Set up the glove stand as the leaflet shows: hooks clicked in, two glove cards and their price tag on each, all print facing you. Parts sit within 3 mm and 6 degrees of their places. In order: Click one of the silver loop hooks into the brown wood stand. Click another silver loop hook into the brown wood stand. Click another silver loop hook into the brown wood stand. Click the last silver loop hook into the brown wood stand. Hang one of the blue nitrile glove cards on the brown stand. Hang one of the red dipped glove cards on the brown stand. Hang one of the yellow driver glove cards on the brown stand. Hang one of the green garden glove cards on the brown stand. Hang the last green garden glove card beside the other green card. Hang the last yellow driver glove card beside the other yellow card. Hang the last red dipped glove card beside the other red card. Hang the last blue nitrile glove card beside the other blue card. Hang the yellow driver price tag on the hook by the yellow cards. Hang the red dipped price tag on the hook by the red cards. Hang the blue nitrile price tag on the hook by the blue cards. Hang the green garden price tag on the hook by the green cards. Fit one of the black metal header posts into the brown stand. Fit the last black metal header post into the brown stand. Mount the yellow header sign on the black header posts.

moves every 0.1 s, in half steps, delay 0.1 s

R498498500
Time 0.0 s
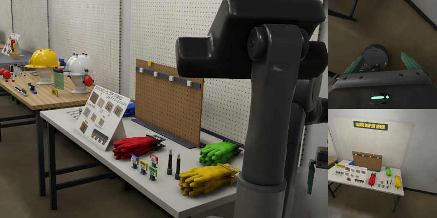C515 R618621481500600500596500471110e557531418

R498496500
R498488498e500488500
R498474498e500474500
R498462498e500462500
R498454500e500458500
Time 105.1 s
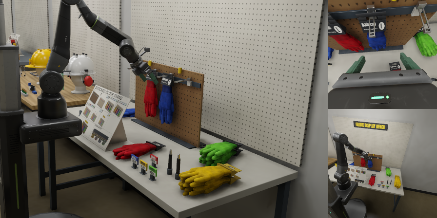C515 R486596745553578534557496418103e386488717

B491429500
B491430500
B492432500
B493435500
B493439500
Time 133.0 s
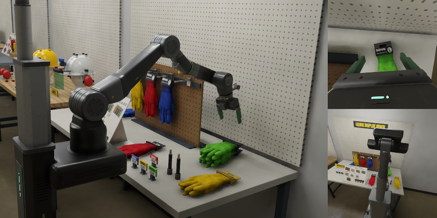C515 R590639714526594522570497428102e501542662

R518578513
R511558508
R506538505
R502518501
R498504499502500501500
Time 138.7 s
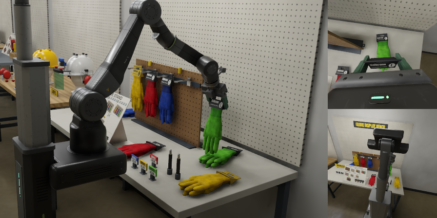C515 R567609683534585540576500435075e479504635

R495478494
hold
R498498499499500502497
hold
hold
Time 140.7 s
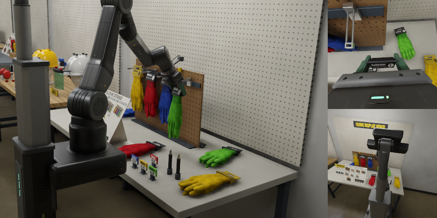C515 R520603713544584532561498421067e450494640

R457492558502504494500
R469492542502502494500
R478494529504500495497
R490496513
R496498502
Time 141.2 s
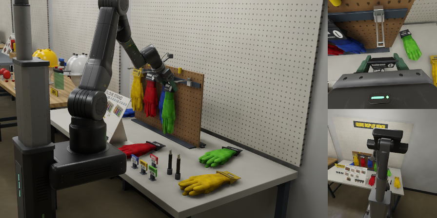C515 R512601726549581532559496419065e446496647

hold
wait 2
R500498497500500500497
R506498502
R517496510
R530496520
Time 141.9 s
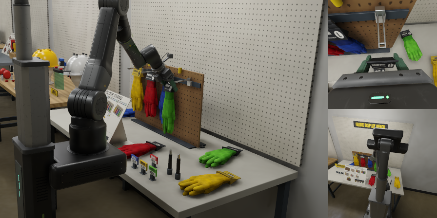C515 R513601727549581532559496419064e446497647

R538498526
R541498528
R543496530
R541496528
R541498528
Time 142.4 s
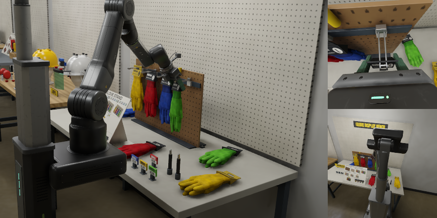C515 R523601735549581532559496419063e451501653

R540498527
R535496524
R524496515
R511498506
hold
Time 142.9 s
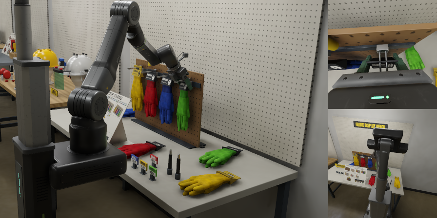C515 R532601741549581532559496419063e456506659

hold
hold
hold
R501498496
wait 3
R499498494500500500496
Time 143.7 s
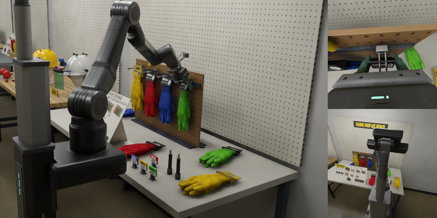C515 R533601741549581532559496419063e457506659

R499500494500500500540
hold
hold
R500498497
hold
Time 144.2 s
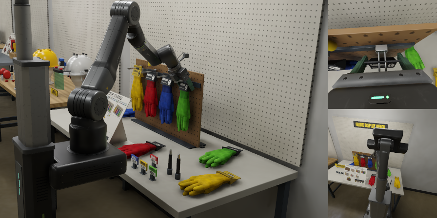C515 R533602741549581532559496419097e457506659

hold
hold
hold
hold
hold
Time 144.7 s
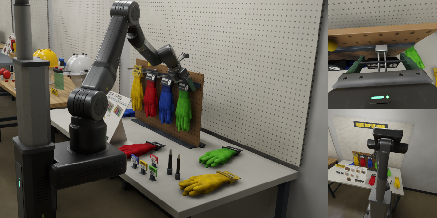C515 R533602741549581532559496419103e457506659

R484494485502500501500
R466488472500500503500
R447478458499498504500
R435480446500498507500
R442494427498496509500
R460514410497494510500
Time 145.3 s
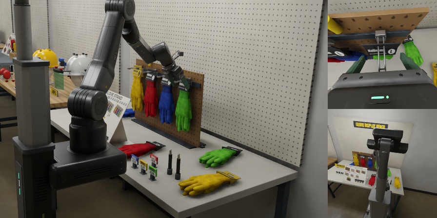C515 R522599733546582533560498420103e451500651

R485534404497492510500
R507548408497494508500
R528558419496494505500
R546564432495494504500
R564568451496496502500
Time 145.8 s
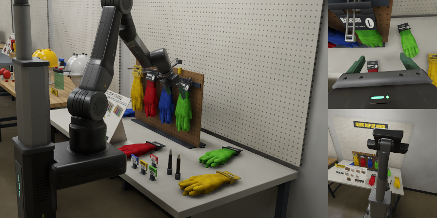C515 R519608710538586533564501424103e451495642

R577568470496496499500
R584564488494496498500
R587560498492498497500
R588558506492498497500
R589556512493498500500
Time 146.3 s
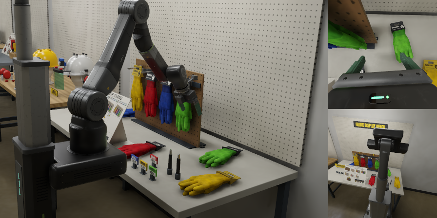C515 R540626703537588530567497426103e468505650

R588554516493498500500
R587552518493496500500
R587552518493496502500
R587552520494496505500
R587554520495496506500
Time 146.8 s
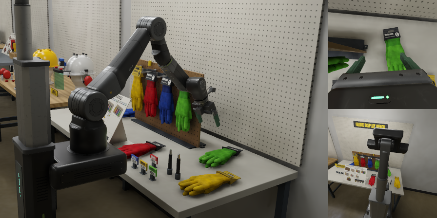C515 R564641707535590525570493429103e487523659

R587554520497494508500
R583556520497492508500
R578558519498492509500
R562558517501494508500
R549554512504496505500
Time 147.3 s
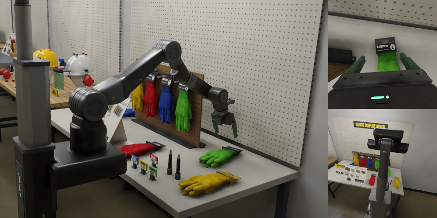C515 R587657712526594524574496433103e504548664

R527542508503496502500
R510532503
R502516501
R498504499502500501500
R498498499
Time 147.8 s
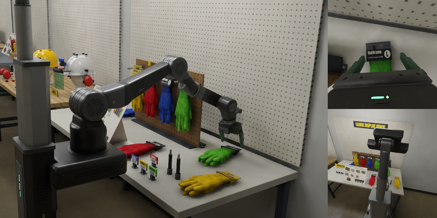C515 R594668714523594526576499435103e510563665

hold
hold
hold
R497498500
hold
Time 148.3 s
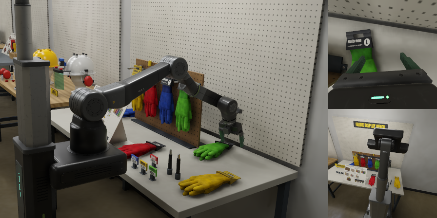C515 R594668714522594526576500435103e510563665

hold
hold
R488496509505498496507
R480496517512494494500
R469494524518492493500
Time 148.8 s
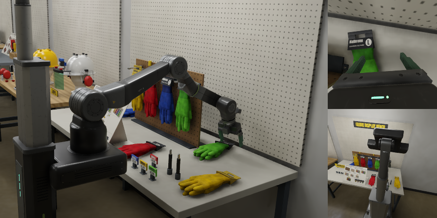C515 R592668716523593529577501436103e510562665

R463494530520490493500
R459494532522488491500
R460494530522490491500
R465494526519492492500
R470494523518492493500
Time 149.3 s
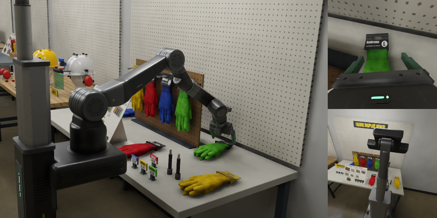C515 R583667724527584547582505444110e506554665

R478494516514494495500
R486496509508496496500
R491496506
hold
R498498499502500501500
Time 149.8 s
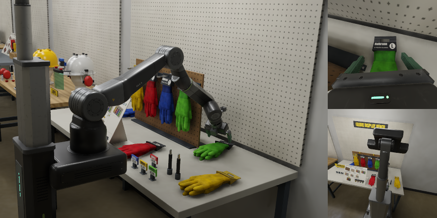C515 R579666728528579555585506448110e505552665

hold
hold
R498512499
R497528500
R497536500
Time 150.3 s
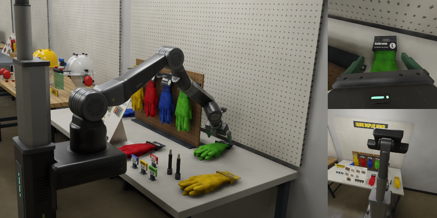C515 R579668727528578555585507447110e505552665

R497534500
R497532500
R497530500
R498516499
hold
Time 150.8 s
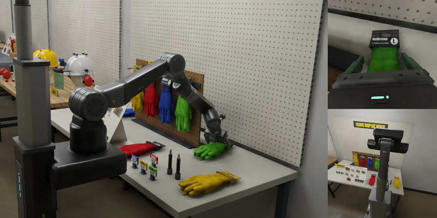C515 R579677728528579555585507448110e507559667

hold
R498498499500498500497
R498498499
R498498499500500500500
hold
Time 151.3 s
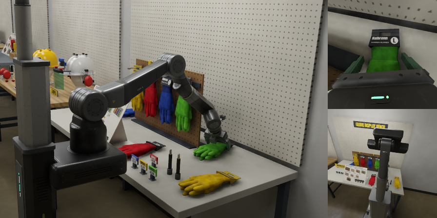C515 R579677728527579556585507448110e508560666

hold
R498498499500500500497
hold
R498498499500500500497
hold
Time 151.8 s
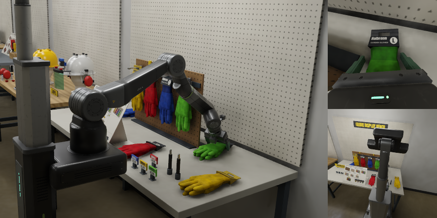C515 R579677728527579555585507448102e507560667

R501498498501500498497
hold
R498498499500500500497
hold
R498498499500500500497
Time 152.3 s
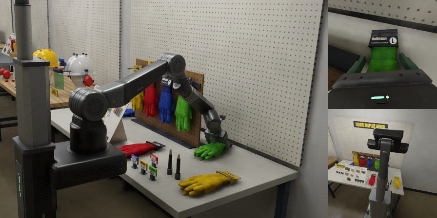C515 R579677728527578556585507448098e508560666

hold
R498498499500500500497
hold
R498498499500500500497
hold
hold
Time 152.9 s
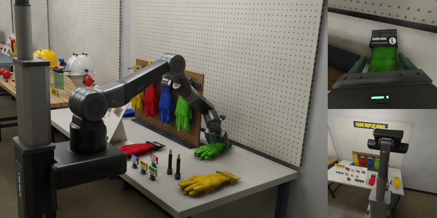C515 R579677728527579555585507448093e508560666

R498498499500500500497
hold
hold
R498498499500500500497
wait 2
R498498499500500500497
R501498496500500500496
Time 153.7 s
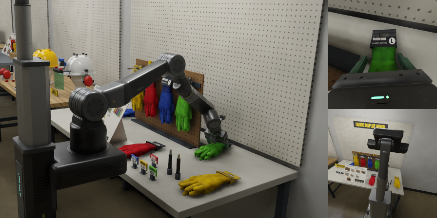C515 R579677728527579555585507448089e507560667

R506498485
R513498470
R516498455
R520500447
R521500446
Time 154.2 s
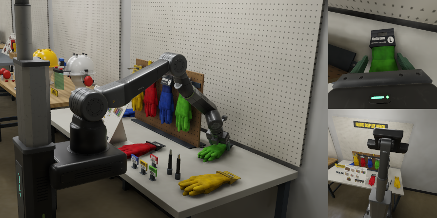C515 R581677722527579555585507448085e510559663

R514498465
R504498488
R498498499
R498498499500500500497
hold
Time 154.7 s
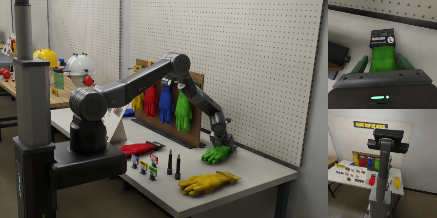C515 R584677715527579555585507448085e512558659

hold
hold
R498498499500500500497
R503498490
R508498476
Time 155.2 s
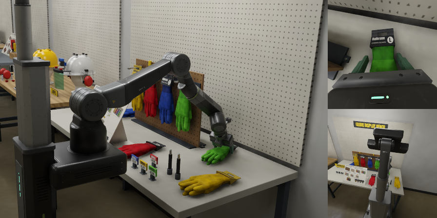C515 R584677715527579555585507448082e512558659

R512498464500500500497
R513498460
R512498461
R511498466500500500497
R507498478
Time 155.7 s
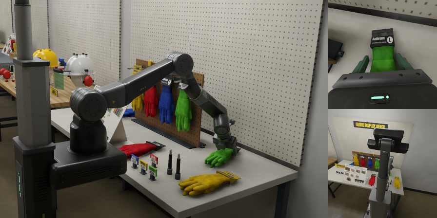C515 R587677706527579555585507448079e515557654

hold
R498498499500500500497
R499498502
R499498502500500500532
hold
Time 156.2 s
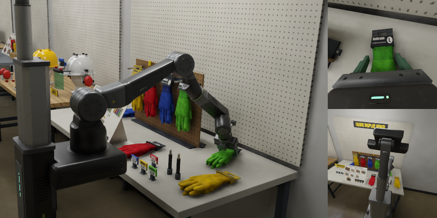C515 R588677704527579555585507448077e516557652

hold
hold
hold
R498498499
hold
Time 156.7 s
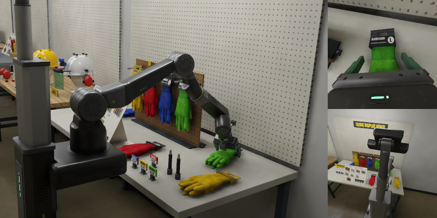C515 R588677704527579555585507448109e516557652

R498484499
R498464499501500498493
R499448502498500499500
R501446506494500501500
R506462512490500503500
R512484517486500505500
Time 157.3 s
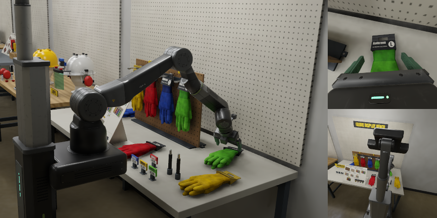C515 R588668704527580554585507448108e513550652

R513502522481500506500
R514506528478500506500
R516504529478502506500
R517504528477502508500
R515504524480502507500
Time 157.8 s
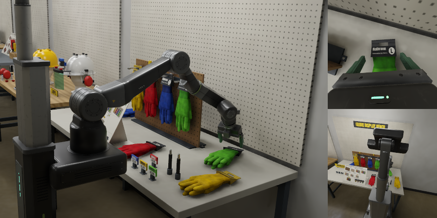C515 R592667711522589540585503447102e512557659

R511502518485500504500
R506500509492500501500
hold
hold
R503514500498504499500
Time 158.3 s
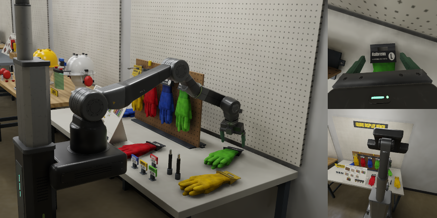C515 R595668715518594529584500446102e512565664

R504532501494506498500
R502544501496504499500
R502542501
R500538497
R498530499
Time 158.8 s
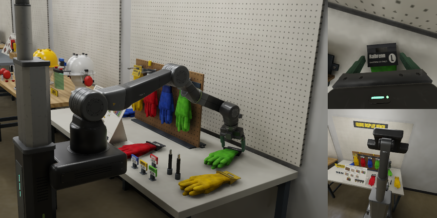C515 R596676715520595526583498444102e512573665

R498514499
R498504499
hold
R498498499500500500497
hold
hold
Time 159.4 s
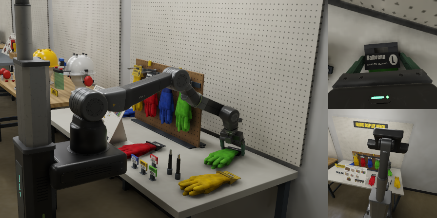C515 R596681715520595526583498444102e513576666

hold
R498498499500500500497
hold
R498498499500500500497
hold
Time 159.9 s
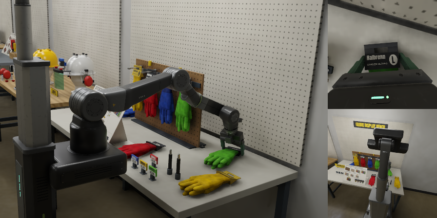C515 R596681715520595526583498444093e513576666

R498498499500500500497
hold
R498496499500500500497
R497478498497500500500
R495458494496500502497
R492434491495500504500
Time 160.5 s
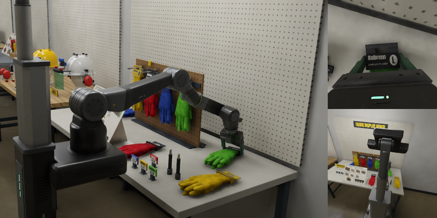C515 R596679715519595525583498444090e513575666

R491420488494502505497
R488414486492500507500
R486418482492500507497
R484420475491500506500
R480424470491500506497
